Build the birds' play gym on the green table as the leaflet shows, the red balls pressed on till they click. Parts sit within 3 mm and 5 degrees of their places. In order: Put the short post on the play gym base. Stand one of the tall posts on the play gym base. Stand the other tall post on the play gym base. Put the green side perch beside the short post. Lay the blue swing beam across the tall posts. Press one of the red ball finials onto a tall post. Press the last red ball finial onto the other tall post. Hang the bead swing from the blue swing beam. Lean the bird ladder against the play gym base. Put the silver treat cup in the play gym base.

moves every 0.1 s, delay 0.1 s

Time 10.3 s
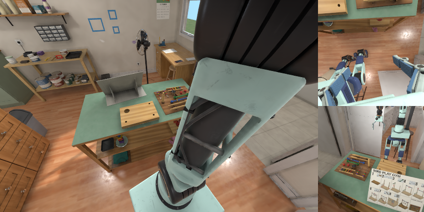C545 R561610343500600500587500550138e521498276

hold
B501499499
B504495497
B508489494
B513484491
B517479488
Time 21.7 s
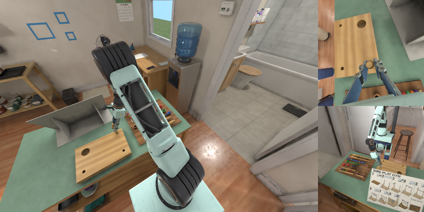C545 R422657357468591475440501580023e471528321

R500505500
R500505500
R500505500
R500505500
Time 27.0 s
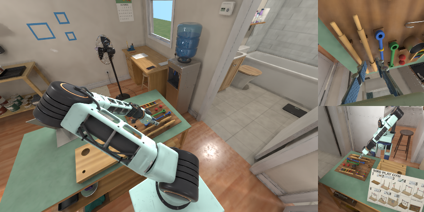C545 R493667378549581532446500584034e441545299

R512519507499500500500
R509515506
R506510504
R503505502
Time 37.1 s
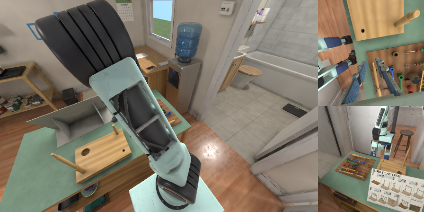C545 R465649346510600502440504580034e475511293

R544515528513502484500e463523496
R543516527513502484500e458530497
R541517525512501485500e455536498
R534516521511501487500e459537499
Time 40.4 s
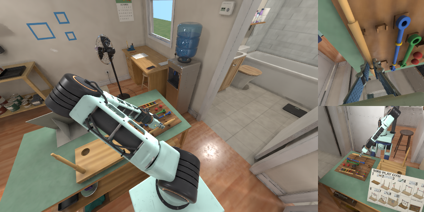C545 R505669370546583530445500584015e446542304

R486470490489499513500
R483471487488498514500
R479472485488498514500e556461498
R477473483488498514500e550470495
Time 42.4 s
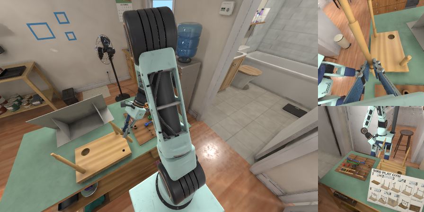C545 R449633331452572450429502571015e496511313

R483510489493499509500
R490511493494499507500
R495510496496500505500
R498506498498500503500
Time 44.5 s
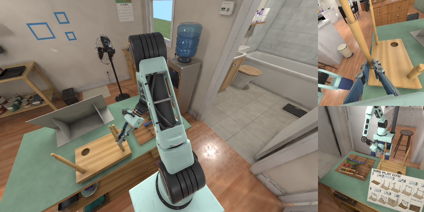C545 R442643326444558442428500569015e492523328

R500505500
R500505500
R500505500
R500505500
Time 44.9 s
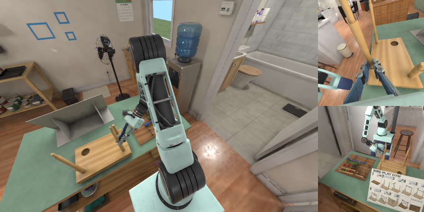C545 R442645326444559442428500569015e492525330

R500504500
R500504500
R500505500
R500505500
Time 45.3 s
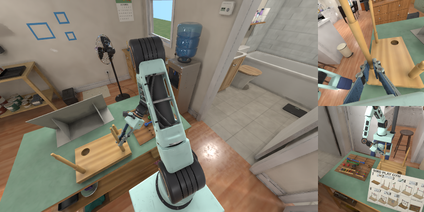C545 R442647326444559442428500569015e491526331

R500504500
hold
R500500500
hold
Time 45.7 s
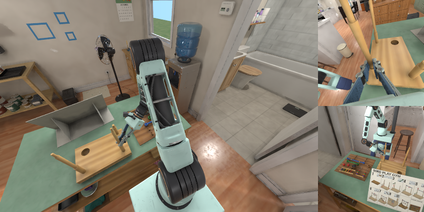C545 R442648326444558441428500569015e491527332

hold
hold
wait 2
R500500500500500500519
hold
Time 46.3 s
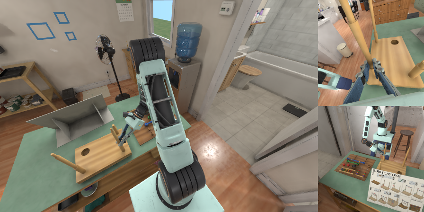C545 R443648326444559442428500569015e491527332

hold
hold
hold
hold
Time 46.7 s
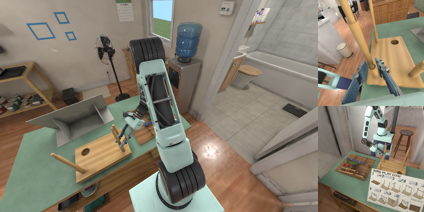C545 R443648326444559442428500569034e491527332

hold
hold
hold
hold
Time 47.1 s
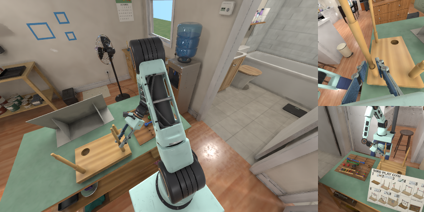C545 R443648326444559442428500569034e491527332

R508492509
R517484519501500499500
R526482530504502495500
R530486537507503490500
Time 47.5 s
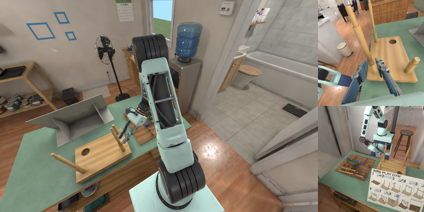C545 R447644331444560443428500570034e493525331

R531492543509504488500
R530498545510504487500
R531503548510504487500e497498496
R531506548510504487500e495502500
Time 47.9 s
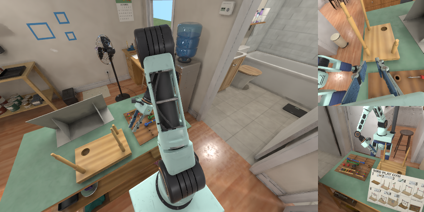C545 R461640350453577456433503574034e497519326

R530508548510504487500e495504504
R530510548510505487500e495506506
R529512547510505487500e494508508
R528513546510504487500e492510509
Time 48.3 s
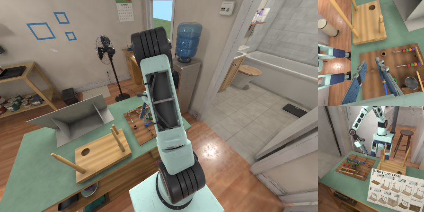C545 R474644371466589470439504579034e495521327

R528515548511504487500e490513510
R527517546511504488500
R527519545511504487500
R525520542510504488500
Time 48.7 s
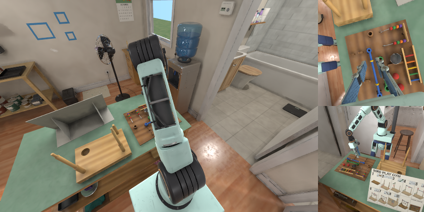C545 R487650391483597485445503583034e492527332

R520521535508504490500
R516521528507503491500
R510518518506502493500
R506514509505501495500
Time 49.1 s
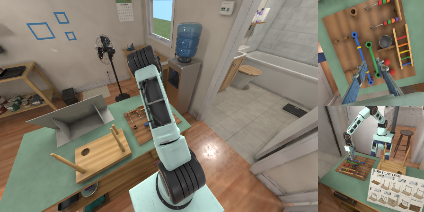C545 R495659405497600496449502586034e488535338

R503510504
R500505501
R499502501501501500500
hold
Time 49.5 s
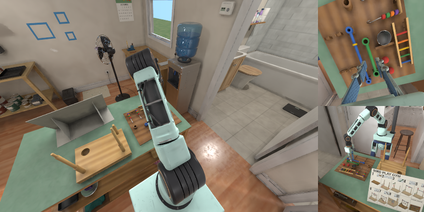C545 R496662407500600500450500586034e486537339

hold
R500501500500498499500e495502500
R500502500500496499500
R499502500499496499500
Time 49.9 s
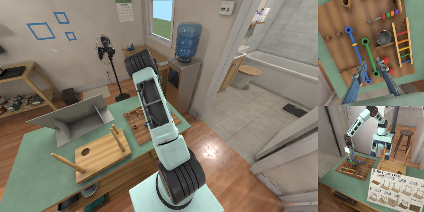C545 R496663407500600500449500586034e485538339

hold
R501500501500499500500
hold
R500500500
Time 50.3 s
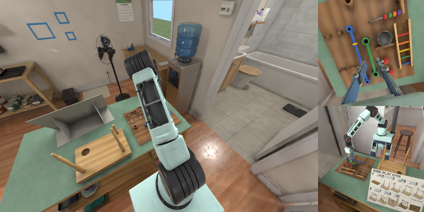C545 R496663407501600500446501584034e485539339

hold
hold
hold
R500510500
R500521500
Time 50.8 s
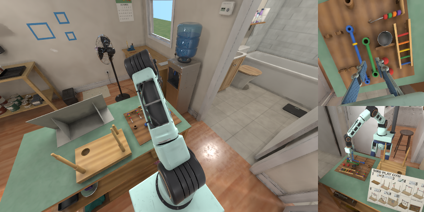C545 R496663407501600500446501584034e485538339

R501526500500499500500
R500525500
R500520499
R500514500
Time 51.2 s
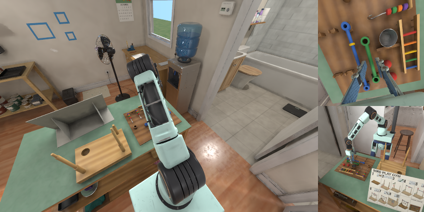C545 R496673407501600499445501584034e485544343

R500507500
hold
R500500500501500500497
R500499500501500500466
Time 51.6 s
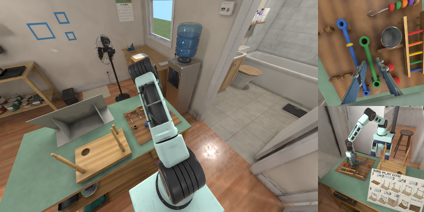C545 R496677407501600500445501584034e485546344

hold
hold
hold
hold
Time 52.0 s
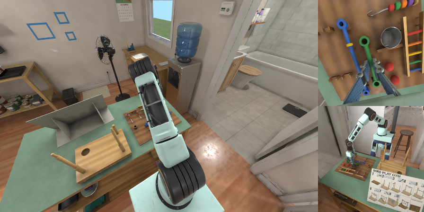C545 R496677407501600501445500584013e485546344

hold
hold
hold
R499486499500498500500e498493495
R497471497500495500500e498482488
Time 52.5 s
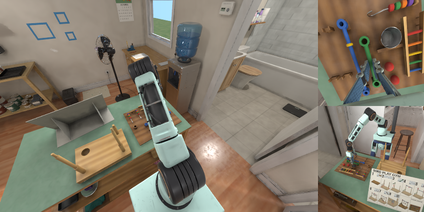C545 R496676407501600500445500584012e485546344

R490460490500489500500e498472480
R484458483499483500500e497468475
R478458478499481499500
R476460475499481499500
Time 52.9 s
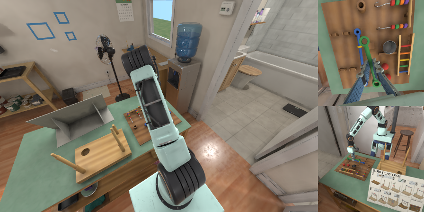C545 R491659402501600501430500571012e484534336

R475462473499481500500
R474462472499481500500
R473464472499481500500
R471465472499481499500
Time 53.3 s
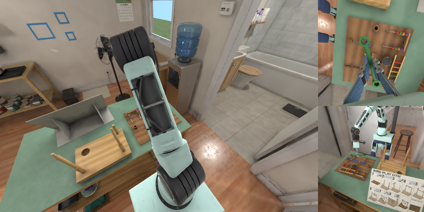C545 R480642390501600501413500549012e484521321

R471466471499481499500e502480467
R471467470499481500500e504483469
R471468470499481500500
R470468470499481500500
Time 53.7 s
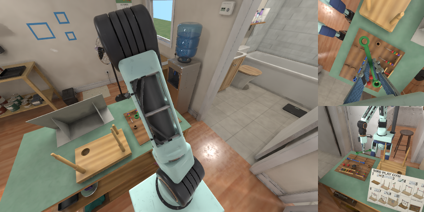C545 R467627378501600501402501522012e486511307

R469469469499481500500
R470471469499481500500
R470471469499481500500
R469472468500481499500
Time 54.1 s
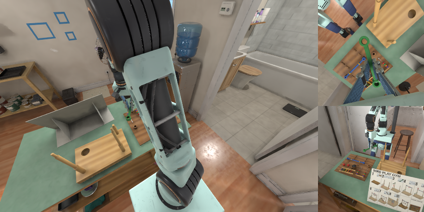C545 R454614364501600501400501493012e491505295

R468474468500482499500
R467475467499482500500
R470480470499483500500
R473485472499484500500
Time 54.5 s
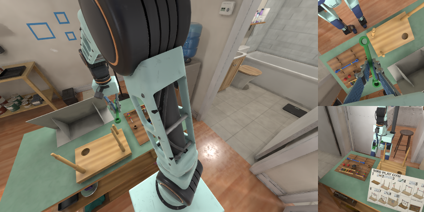C545 R440602350502600502406502466012e494502288

R478493477499488500500
R483500483499491500500
R490505490499494501500
R496506495500496501500
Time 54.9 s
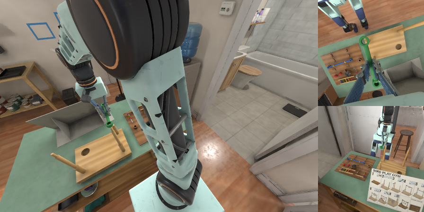C545 R431600341502600501413502450012e493502285

R499505499
R500503500500499500500
hold
R500500500
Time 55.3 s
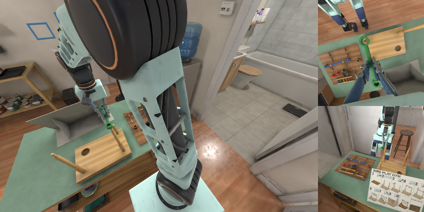C545 R431602340501600501415502448012e493502285

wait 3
R500502500
R501504501
R501504501500501501500
R501504501
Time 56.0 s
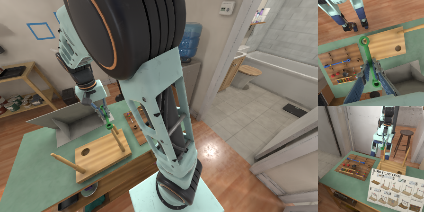C545 R431603340502600501415502447012e493502286

R501504501500500501500
R501505501
R501505501
R500505500
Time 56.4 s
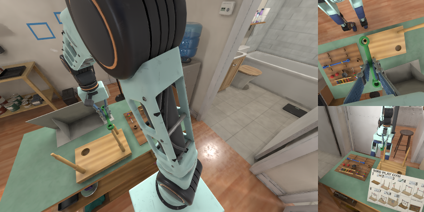C545 R431605341500600501415501448012e493502286

R500505500
R500505500
R500505500
R500505500
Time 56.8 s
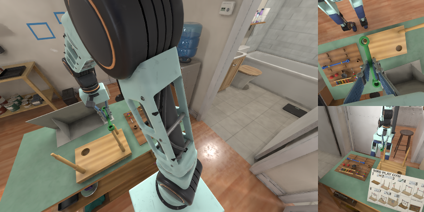C545 R431607341500600501415501448012e492503286

R500505500
R500505500
R500505500
R500505500
